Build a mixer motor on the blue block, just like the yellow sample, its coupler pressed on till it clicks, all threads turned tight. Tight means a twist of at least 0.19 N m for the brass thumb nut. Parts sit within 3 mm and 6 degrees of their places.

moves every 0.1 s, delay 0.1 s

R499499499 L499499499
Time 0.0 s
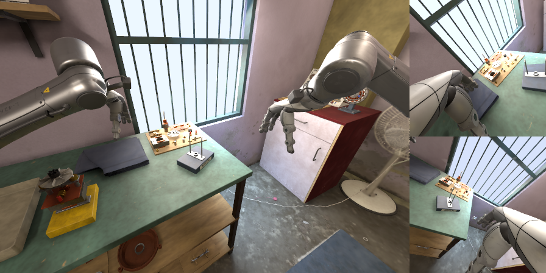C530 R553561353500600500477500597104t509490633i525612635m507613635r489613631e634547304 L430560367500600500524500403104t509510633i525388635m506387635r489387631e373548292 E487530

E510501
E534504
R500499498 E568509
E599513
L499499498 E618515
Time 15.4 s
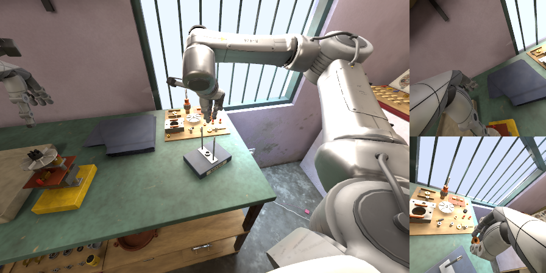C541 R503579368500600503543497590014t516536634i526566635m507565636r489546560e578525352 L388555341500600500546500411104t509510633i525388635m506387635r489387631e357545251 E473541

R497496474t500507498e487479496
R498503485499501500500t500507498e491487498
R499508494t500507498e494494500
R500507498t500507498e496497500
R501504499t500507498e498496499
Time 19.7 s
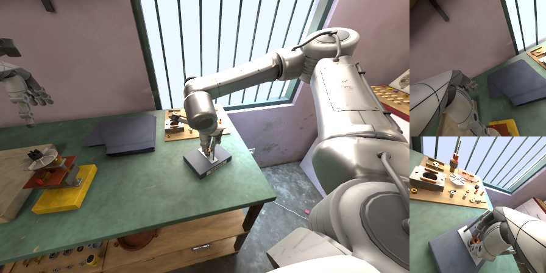C541 R502608357495599489544512589014t516536634i526566635m507565636r489546560e573525354 L388555341500600500546500411104t509510633i525388635m506387635r489387631e357545251 E473541

R500501499t500507498
Rt500507498
R501500500t500507498
Rt500507498
R501500500t500507498
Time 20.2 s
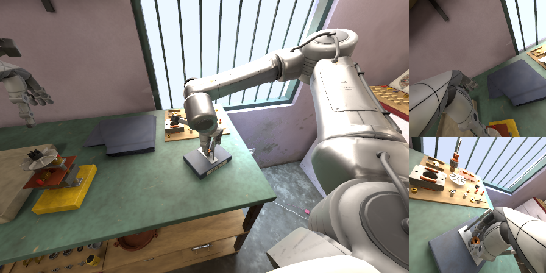C541 R503609357495599489544512589014t516536634i526566635m507565636r489546560e573526354 L388555341500600500546500411104t509510633i525388635m506387635r489387631e357545251 E473541

Rt500507498
R501500500t500507498
R501501499t500508498
R500502499t500508498
R500503499t500508498m500498499
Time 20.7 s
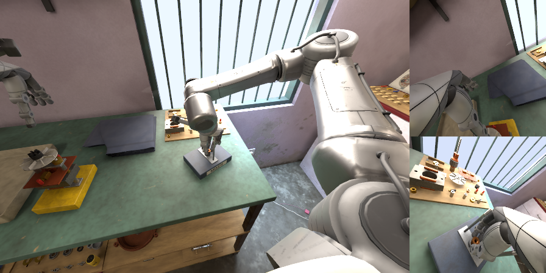C541 R503609357495599489544512589014t516535634i526566635m507565635r489546560e573526354 L388555341500600500546500411104t509510633i525388635m506387635r489387631e357545251 E473541

R501503499t500508498
R501502499t500508498
Rt500508498
Rt500508498
Rt500508498
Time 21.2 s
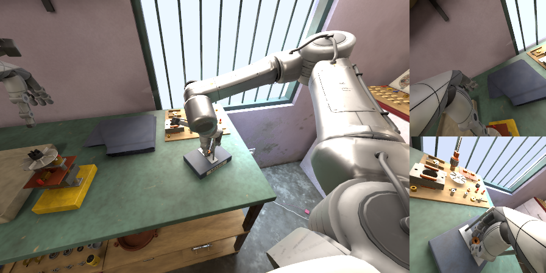C541 R503611357495599489544512589014t516535634i526565635m507564635r489546560e573527354 L388555341500600500546500411104t509510633i525388635m506387635r489387631e357545251 E473541

Rt500508498
Rt500506498i499497499
R501500499500501500500t500502500i500499500m500499500
Rt500499500i500501500m500501500
hold
Ri500501500m500502500
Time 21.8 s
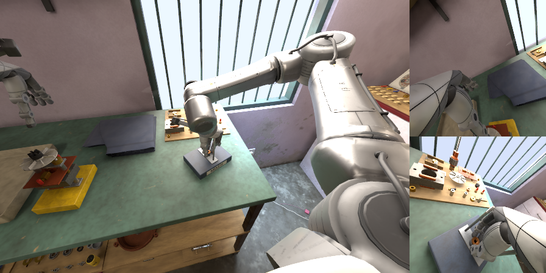C541 R503611357495599489545512588017t516533634i526566635m507565635r489546560e573527354 L388556341500600500546500411104t509510633i525388635m506387635r489387631e357545251 E473541

Rt500499500i500501500
R500498499t500497500i500503500m500503500
R500493500t499496500i500504500m500504500
R500486500t500498500m500504500r500499502
R500477499m500503500r500498505
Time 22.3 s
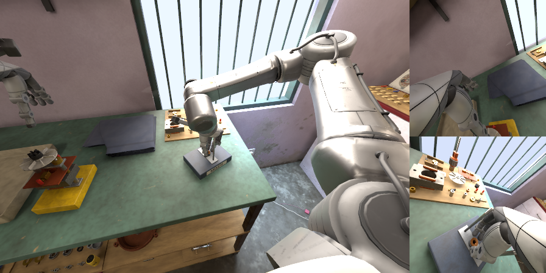C541 R503609357495599489545512588024t515530634i526570635m507569635r489546560e573526354 L388555341500600500546500411104t509510633i525388635m506387635r489387631e357545251 E473541

R500469498r500499506
R501465498r500499506
R501464499r500499506
R500464501
R498465502e501483493
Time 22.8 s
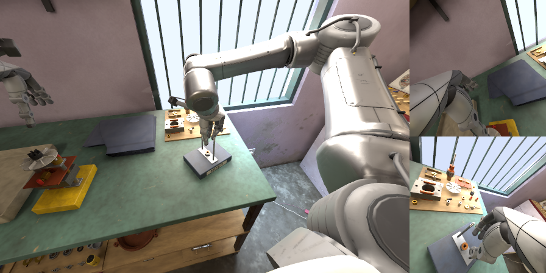C541 R503590357495599489545512588025t515530634i526571635m507571635r489544570e577517350 L388555341500600500546500411104t509510633i525388635m506387635r489387631e356545251 E473541

R496467507501502499500r500500501
R494471513502505499500
R489483523502508499500
R484496532503511498500
R480506539504514497500
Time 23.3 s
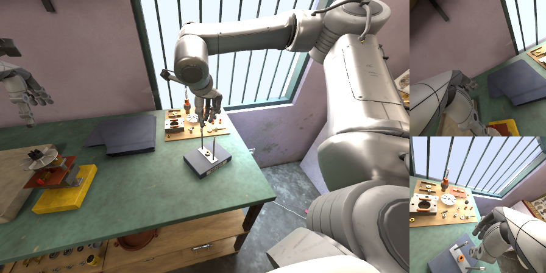C541 R498579367496600492555509583025t515530634i526571635m507571635r489544571e571513350 L388555342500600500546500411104t509510633i525388635m506387635r489387631e356545251 E473541

R478511543504515498500
R478514544504515498500
R479516543505515497500e454507508
R482518537505513497500e455502504
R485520529504510498500
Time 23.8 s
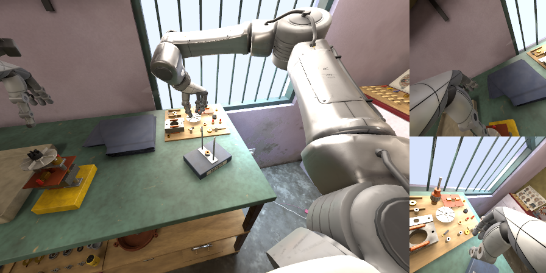C541 R487587390500600498575501566025t515530634i526571635m507571635r489544571e549516354 L388555341500600500546500411104t509510633i525388635m506387635r489387631e357545251 E473541

R491525519503506499500
R495529511503503500500
R499530505
R501529500501501500500
R501523499
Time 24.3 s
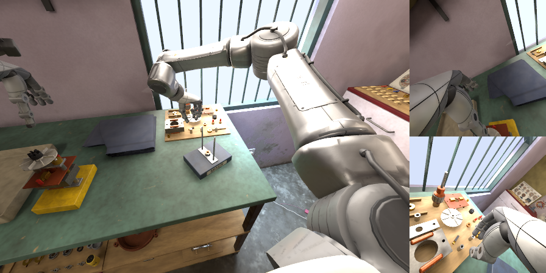C541 R484600396501600501579498561025t515530634i526571635m507571635r489544571e542523356 L388555341500600500546500411104t509510633i525388635m506387635r489387631e357545251 E473541

R501516499
R500508499
hold
hold
hold
hold
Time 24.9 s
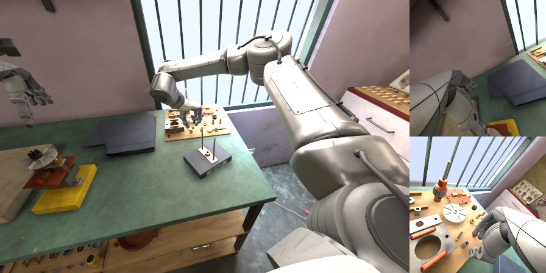C541 R484606396502600501580498560025t515530634i526571635m507571635r489544571e541527358 L388555341500600500546500411104t509510633i525388635m506387635r489387631e357545251 E473541

R498504502t500503500i500498500m500497500
R496508504t500505499m500498500
R497513504t500501500i500499500m500499500
R498516502t500502500i500499500m500499500
R499515500t500505499i499497499m500497499r500500498
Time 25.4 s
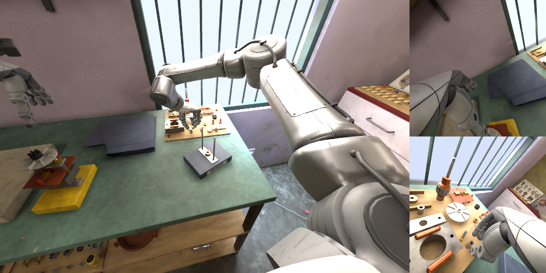C541 R482612398502600501580498560020t516533634i526569635m507569635r489544571e538531358 L388555341500600500546500411104t509510633i525388635m506387635r489387631e357545251 E473541

R500511499t500501500i500499500m500499500r500499500
R501505499t500498500r500500501
R501502499
hold
hold
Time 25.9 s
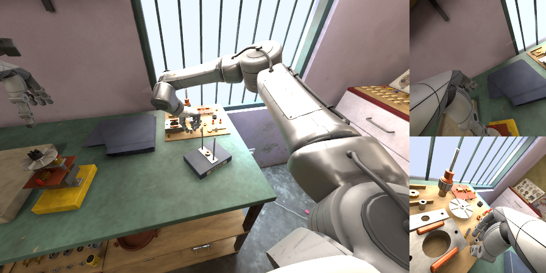C541 R482615398501600501580498560020t516532634i526568635m507568635r489544572e538533358 L388555341500600500546500411104t509510633i525388635m506387635r489387631e357545251 E473541

hold
Rt500503500i500497500m500497500
Rt501504500i500495500m500495500
Ri500495500m500495500
Rt501504500i500495500m500495500
Ri500495500m500495500
Rt500503500i500495500m500495500
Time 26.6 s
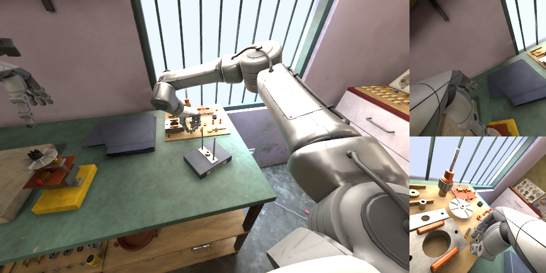C541 R482615398501600501580498560008t516537634i526562636m507562635r489544572e538533358 L388555341500600500546500411104t509510633i525388635m506387635r489387631e357545251 E473541

Rt500499500i500494500m500499500
Rt500503499i499498499m500499499r500500499
Rt501508498i499498498m500497498r500500498
Rt501511497i499498498m500496498r500500497
R501497499t501508498r500500497
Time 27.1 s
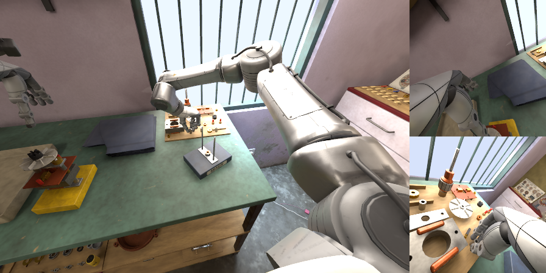C541 R482615398501600501580498560006t516538634i526559635m507560635r489544571e538533358 L388555341500600500546500411104t509510633i525388635m506387635r489387631e357545251 E473541

R501492499t500507498i499496499r500500497
R502486495500497500500t500507498r500500497
R505481489500494500500t500507498r500500497
R508476482501490500500
R511471476500486500500t501509497i499495498m500495498r500501497
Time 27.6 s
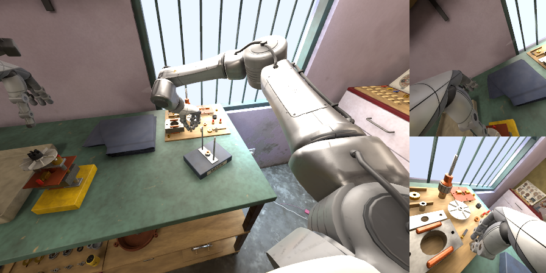C541 R483610396502600501577498564005t517539634i526559636m507560635r489544566e541529358 L388556341500600500546500411104t509510633i525388635m506387635r489387631e357545251 E473541

R512467472500484500500t501510497r500501497
R513465470500483499500t501510497r500501497
R513465469500483499500t501510497r500501498
R513465469499483499500t501510497m499494497r500501498
R513465469499483499500t501510497r500501499
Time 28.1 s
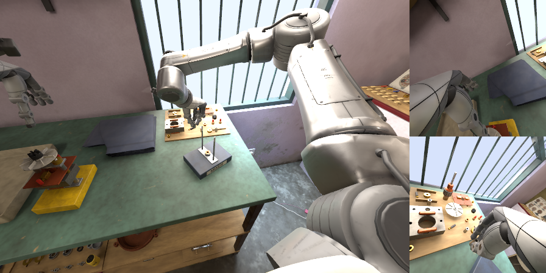C541 R489592380501600503553497585004t517539634i526559635m507560635r489545561e559513353 L388555341500600500546500411104t509510633i525388635m506387635r489387631e357545251 E473541

R513465469500482499500t501510497r500501499
R513468471500484499500t501510497m500495498
R511472475499486500500t501510497
R508482481499489500500t501510497
R505493487500493499500t500510497e509495495
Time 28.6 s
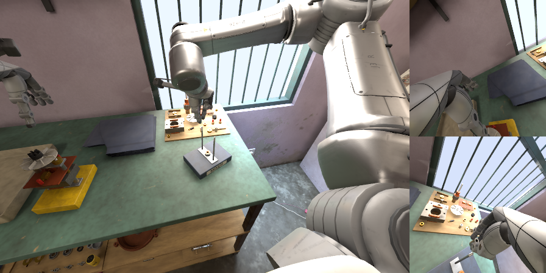C541 R495576366500600504527496596004t517539634i526559635m507560635r489546560e573506346 L388555341500600500546500411104t509510633i525388635m506387635r489387631e357545251 E473541

R503502493500496499500t500510497e502498498
R501507497t500510497
R500507498499500500500t500510497
R500504499t500510497
Rt500510497
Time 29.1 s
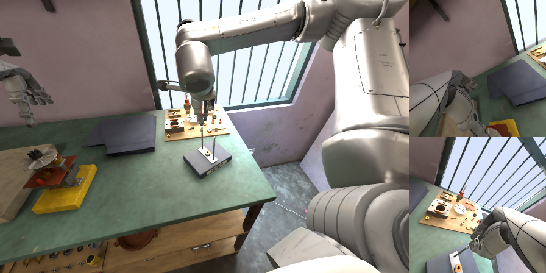C541 R496578364501600504522496598004t517539634i526559635m507560635r489546560e574505346 L388555342500600500546500411104t509510633i525388635m506387635r489387631e357545251 E473541

Rt500510497
Rt500510497
Rt500510497
Rt500510497
Rt500510497
Rt500510497
Rt500510497
R501500498501501499500t500510497
R501501498t500510497
R500502499501500499500t500510497
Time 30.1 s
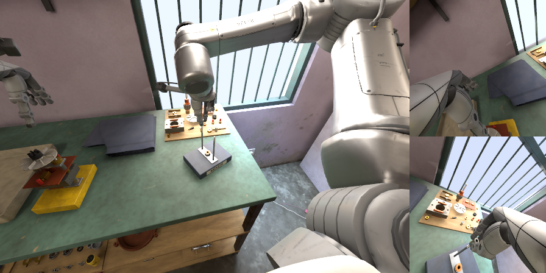C541 R497578364502600504522495597004t517539634i526559635m507560635r489546560e573505346 L388555341500600500546500411104t509510633i525388635m506387635r489387631e357545251 E473541

R500503499t500510497
R501504499t500510497
R501503499t500510497
R501503499t500510497
R500502499t500510497
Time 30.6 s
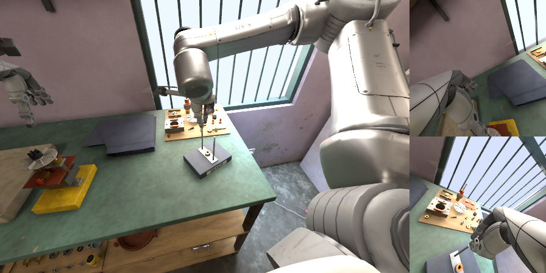C541 R497580364502600505522495597004t517539634i526559635m507560635r489546560e572506347 L388555341500600500546500411104t509510633i525388635m506387635r489387631e357545251 E473541

Rt500510497
Rt500510497
Rt500510497
Rt500510497
R501504499t500510497
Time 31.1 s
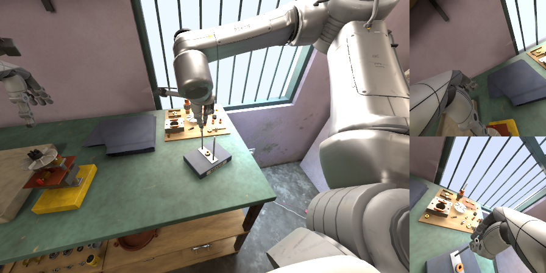C541 R496580364503600505522495597004t517539634i526559635m507560635r489546560e572506347 L388555341500600500546500411104t509510633i525388635m506387635r489387631e357545251 E473541

R501513499t500510497
R500523499t500510497
R500531499t500510497m499494497
R500536499t500510497
R501538499t500510497
